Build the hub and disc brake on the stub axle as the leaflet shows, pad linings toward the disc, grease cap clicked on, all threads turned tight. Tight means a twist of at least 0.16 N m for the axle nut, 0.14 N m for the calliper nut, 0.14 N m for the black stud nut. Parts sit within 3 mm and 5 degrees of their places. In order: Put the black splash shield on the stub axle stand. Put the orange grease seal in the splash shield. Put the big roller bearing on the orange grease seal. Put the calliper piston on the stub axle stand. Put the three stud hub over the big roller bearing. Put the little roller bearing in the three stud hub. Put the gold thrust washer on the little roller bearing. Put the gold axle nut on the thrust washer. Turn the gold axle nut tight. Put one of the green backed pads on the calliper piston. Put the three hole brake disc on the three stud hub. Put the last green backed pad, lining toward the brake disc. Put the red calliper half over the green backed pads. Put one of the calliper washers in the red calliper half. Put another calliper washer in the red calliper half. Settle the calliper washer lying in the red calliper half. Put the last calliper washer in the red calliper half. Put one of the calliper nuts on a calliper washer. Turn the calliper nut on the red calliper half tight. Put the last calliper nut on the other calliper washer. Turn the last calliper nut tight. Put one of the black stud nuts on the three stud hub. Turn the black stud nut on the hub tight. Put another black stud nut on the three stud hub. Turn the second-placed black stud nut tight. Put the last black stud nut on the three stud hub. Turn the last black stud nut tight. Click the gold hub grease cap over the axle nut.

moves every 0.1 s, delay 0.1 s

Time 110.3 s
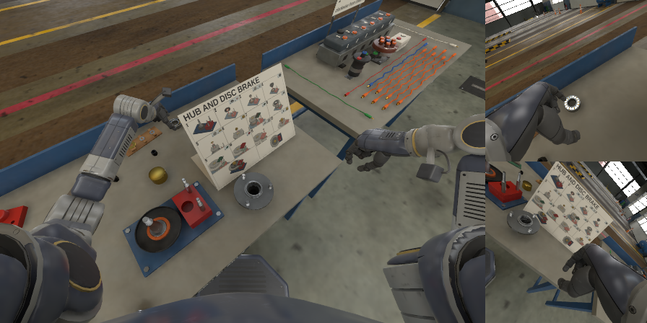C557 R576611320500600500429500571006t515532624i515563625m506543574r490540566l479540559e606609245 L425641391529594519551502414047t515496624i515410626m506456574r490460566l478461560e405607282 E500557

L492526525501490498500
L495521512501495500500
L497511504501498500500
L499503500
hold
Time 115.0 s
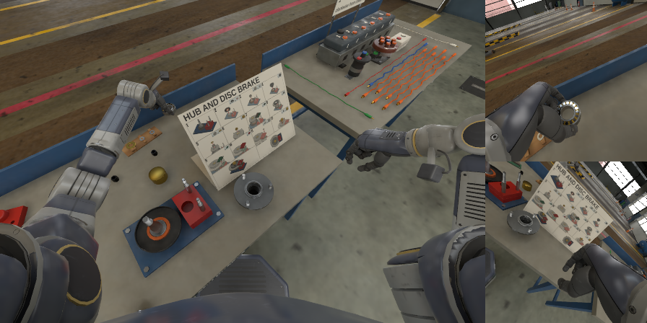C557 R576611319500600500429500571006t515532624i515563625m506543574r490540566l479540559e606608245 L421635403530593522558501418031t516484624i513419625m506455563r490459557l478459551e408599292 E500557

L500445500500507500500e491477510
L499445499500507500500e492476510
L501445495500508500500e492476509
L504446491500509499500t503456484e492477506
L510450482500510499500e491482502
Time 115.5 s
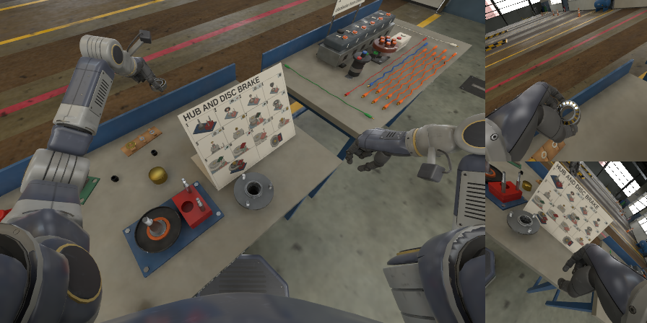C557 R576611319500600500429500571006t515532624i515563625m506543574r490540566l479540559e606608245 L421605402533593517546500411031t516484624i513419625m506455563r490457556l478458551e403587297 E500557

L516455471500512500500e490489496
L522466459500512500500e488499490
L527477450500511500500e489508485
L530487445499511500500e491514483
L532490443499510499500e492514483
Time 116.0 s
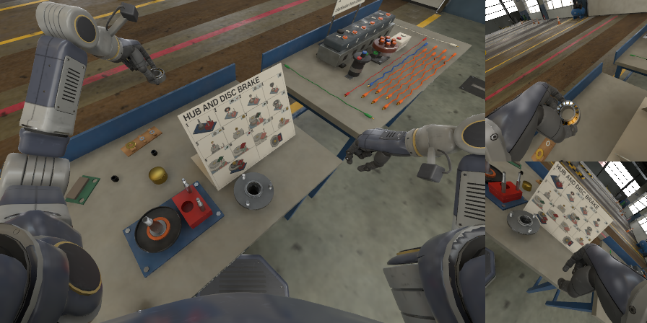C557 R576611319500600500429500571006t515532624i515563625m506543574r490540566l479540559e606608245 L431588385535593511528501404031t515484624i513419625m506455563r490457556l478458551e397584293 E500557

L532493443499509499500e494513485
L532493443499509500500e496512487
L532493443500509500500e498510490
L532494443499509499500t503457484i508547483e499508492
L530500446499508499500e501509493
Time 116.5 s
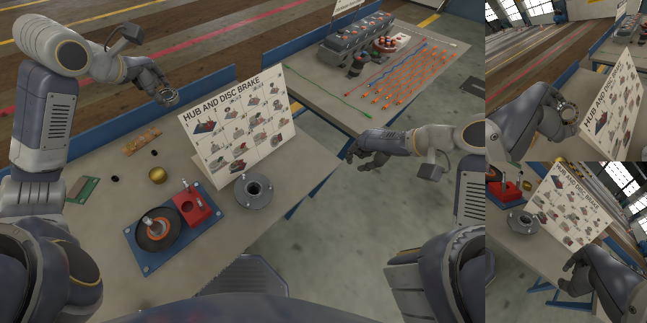C557 R576611320500600500429500571006t515532624i515563625m506543574r490540566l479540559e606608245 L450583352536593505509501400031t515484624i513419625m506455563r490457556l478458551e394591285 E500557

L527509452499507499500e503514491
L522518462499506499500
L515525473
L509529482
L505532489t508457485
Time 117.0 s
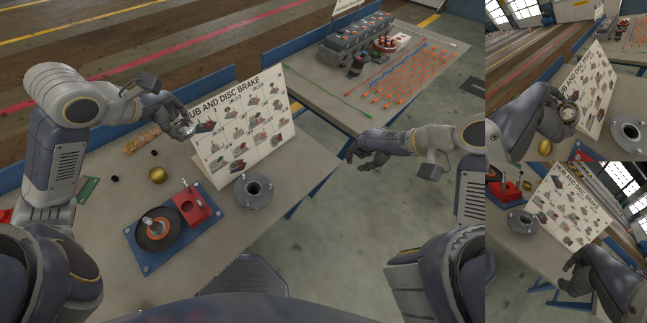C557 R576611320500600500429500571006t515532624i515563625m506543574r490540566l479540559e606608245 L461591332537593500500500400031t511483624i516419625m506455563r490457556l478458551e395600279 E500557

L503531494
L502526497e508519477
L500517498
hold
hold
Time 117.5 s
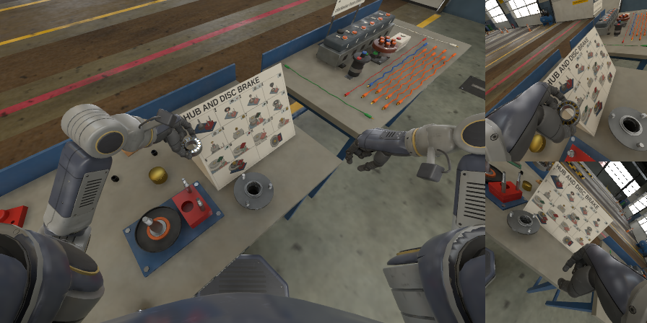C557 R576611320500600500429500571006t515532624i515563625m506543574r490540566l479540559e606608245 L463605330538593500500500400031t512483624i516419625m506455563r490457556l478458551e400612266 E500557

L500499499t508457485i505547483
hold
B499498503
B497493511
B495486523
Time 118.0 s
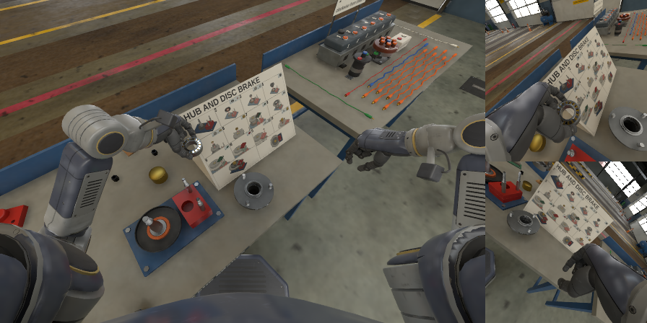C557 R576611320500600500429500571006t515532624i515563625m506543574r490540566l479540559e606608245 L463605330538593500500500400031t514484624i516419625m506455563r490457556l478458551e401612266 E500557

B492479536
B489472547
B487466556
Lt508457484 B486461564
B485457571
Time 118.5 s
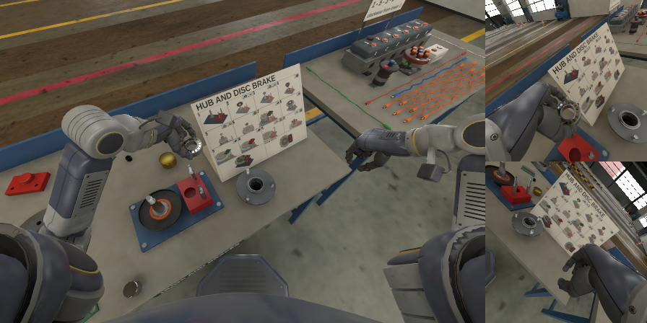C557 R576611320500600500429500571006t515532624i515563625m506543574r490540566l479540559e605608244 L463605330538593500500500400031t514484624i516419625m506455563r490457556l478458551e400612269 E500557

B484455575
B484454577
B484454577
B484455575
B485457570
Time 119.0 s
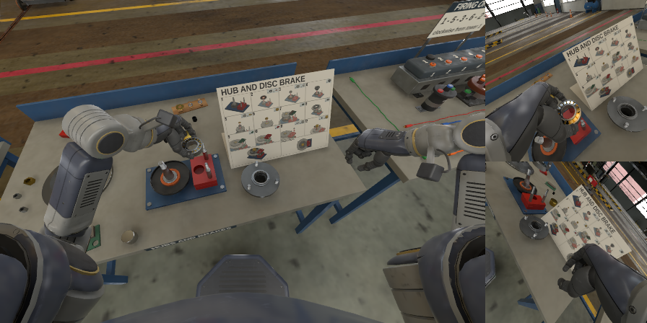C557 R576611320500600500429500571006t515532624i515563625m506543574r490540566l479540559e604608244 L463605330538593500500500400031t518484624i516419625m506455563r490457556l478458551e399612270 E500557

B486461564
B488466556
B490473546
Lt503457484 B492479536
B494486524
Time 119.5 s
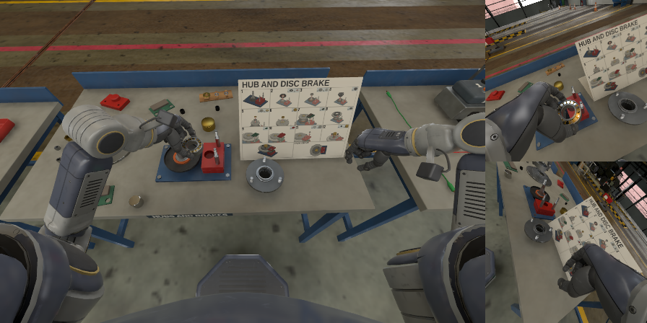C557 R576611320500600500429500571006t515532624i515563625m506543574r490540566l479540559e604608245 L463605330538593500500500400031t518484624i516419625m506455563r490457556l478458551e399612268 E500557

B497493512
hold
hold
hold
hold
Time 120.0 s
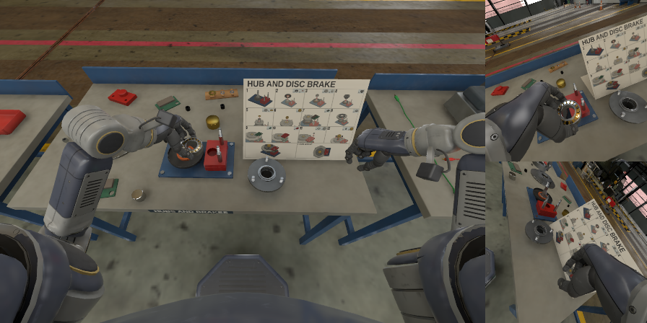C557 R576611320500600500429500570006t515532624i515563625m506543574r490540566l479540559e606608245 L463605330538593500500500400031t517483624i516419625m506455563r490457556l478458551e401612266 E500557

hold
L495498506
L487499516
L477500529499500499500
L470501538
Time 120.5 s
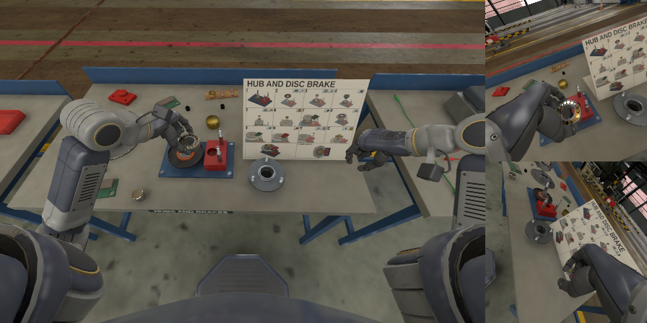C557 R576611320500600500429500571006t515532624i515563625m506543574r490540566l479540559e605608245 L459605335538593499500500400031t517483624i516419625m506455563r490457556l478458551e400611267 E500557

L469508540499501499500
L472517536499501499500e497495503
L479524527e500501498
L485528518e505507494
L491532510e509512490
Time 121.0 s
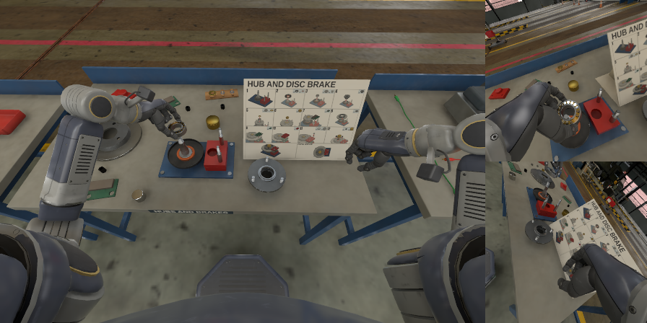C557 R576611320500600500429500571006t515532624i515563625m506543574r490540566l479540559e606608245 L445614353539592497498497400031t517483624i516419625m506455563r490457556l478458551e398608269 E500557

L495533505e510513489
L498529502e509513489
L499523500e508510492
L500512499e504505495
hold
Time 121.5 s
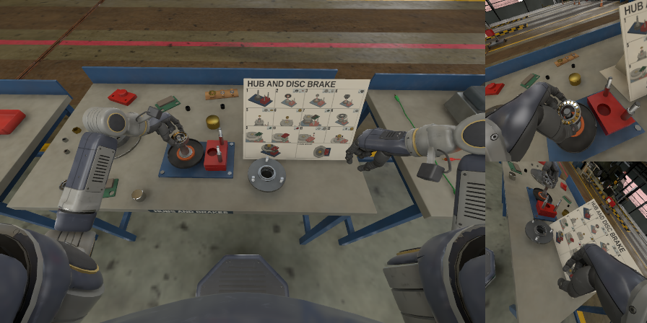C557 R576611320500600500429500571006t515532624i515563625m506543574r490540566l479540559e606608245 L443629356539592497499497400031t517483624i516419625m506455563r490457556l478458551e403614263 E500557

hold
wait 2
L499499499501500500500
L498499499502500501500
L498503498
L500507498
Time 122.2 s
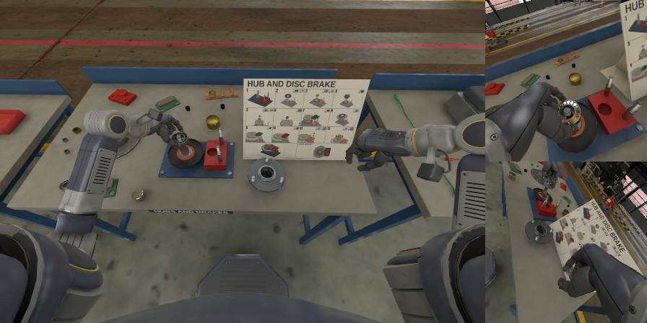C557 R576611320500600500429500571006t515532624i515563625m506543574r490540566l479540559e606608245 L443629356539592498499499400031t517483624i516419625m506455563r490457556l478458551e403615262 E500557

L500510499
L500512499
L499516499
L500519499
L500520499
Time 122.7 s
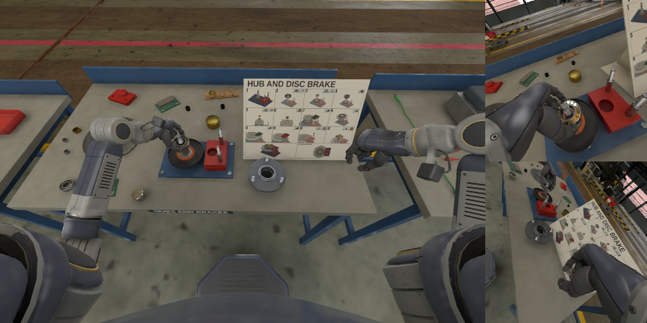C557 R576611320500600500429500571006t515532624i515563625m506543574r490540566l479540559e606608245 L443636356538592499499499400031t517483624i516419625m506455563r490457556l478458551e406618260 E500557

L500520499
L499517499
L500513499
L500507499
hold
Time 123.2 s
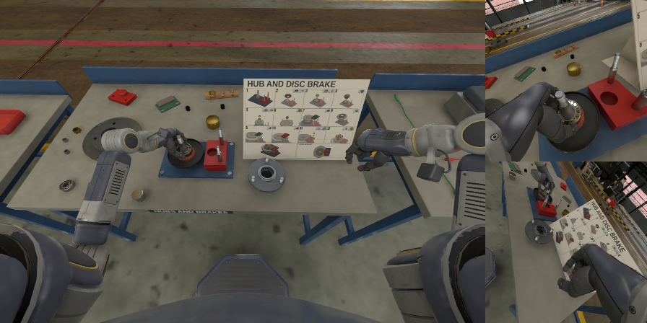C557 R576611320500600500429500571006t515532624i515563625m506543574r490540566l479540559e606608245 L443646356538592499499499400031t517483624i516419625m506455563r490457556l478458551e410621257 E500557

hold
Lt502466491i503537490
L500498499t500488499i500513499
Lt500501500i500499500
L499497499t501501500i501498500e496497501
L499491499t501502499i501497500e494496502
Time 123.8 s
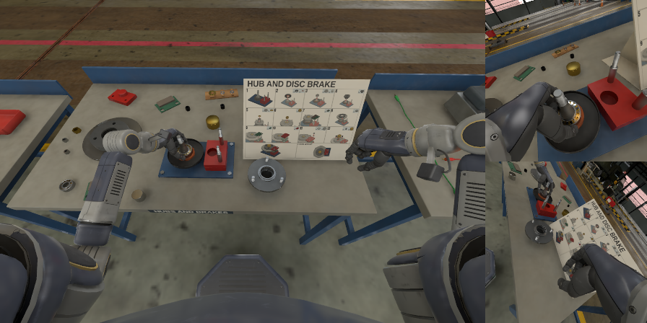C557 R576611320500600500429500571006t515532624i515563625m506543574r490540566l479540559e606608245 L443646356538592499499499400035t516486624i515417625m506455563r490457556l478458551e410621256 E500557

L499485499t501503499i501496500e493495505
L500478499t500512499i500490500m500501505r500502504l500502504e492494507
L500470499t499509500i499494500m500501506r500501503l500501503e489491510
L500462499t499505501i499499500m500500506r500502507l501502506e486487514
L500458499t499499501i499504500m500500506r500500504l501501503e484484516
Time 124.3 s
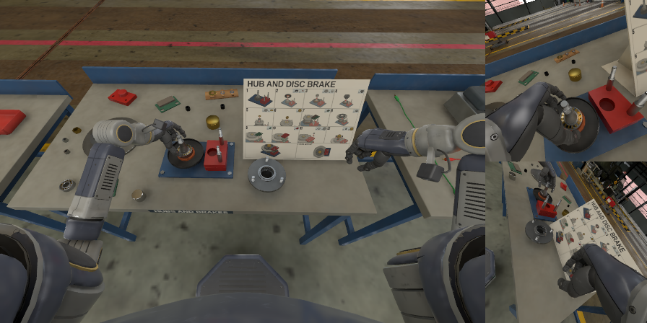C557 R576611320500600500429500571006t515532624i515563625m506543574r490540566l479540559e606608245 L443635356538592499499499400048t516496624i516409626m506456568r490458559l478459554e406618259 E500557

L500464499m500500505r500500504l500500503
L500474499500500500500t499499500r500500502l500500502
L500486499m500500502r500500502
hold
Lr500501501l501500501
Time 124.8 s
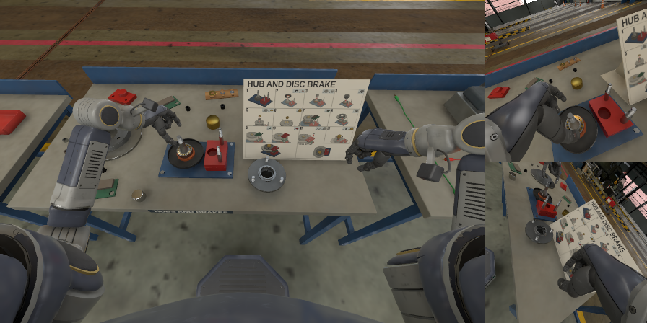C557 R576611320500600500429500571006t515532624i515563625m506543574r490540566l479540559e606608245 L443621356538592499499499400045t515495624i515412626m506456574r490459564l478460558e400612266 E500557

Lr500501501
Lr500501501
Ll500500501
hold
L499500498
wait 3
Rt500498501i500502501
Rt500489502i500512503m499501511
Rt500474503i502526503m499511532
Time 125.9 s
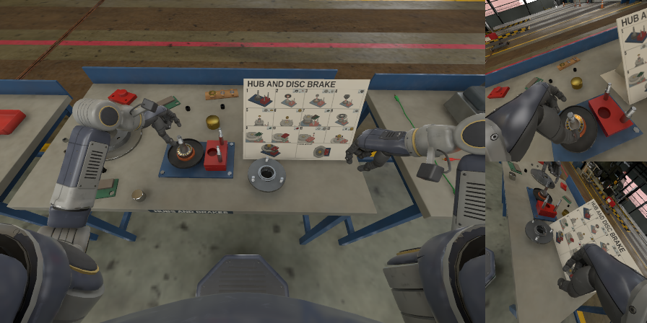C557 R576611320500600500429500571007t515531624i515564625m506543574r490540566l479540559e606608245 L442621356538592499499499400045t515495624i515412626m506456574r490460566l479461560e400612265 E500557

Rt500464499i505534499m498540546
Rt500468496i504528496m501559537
Ri506516496m501545517
Rm502527502
Rm501510499
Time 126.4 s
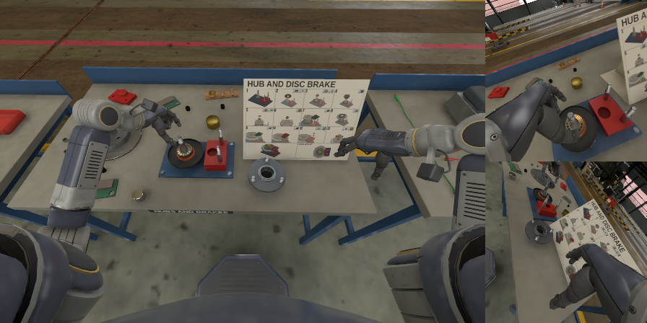C557 R576611320500600500429500571093t515491624i521602625m506596626r490540566l479540559e606608245 L442621356538592499499499400045t515495624i515412626m506456574r490460566l479461560e400612265 E500557

hold
hold
hold
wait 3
R491502499t500504501i501500500m500498500 L495497491501504502500
R480504499t500515501i501492500m500489500 L489494481502509504500
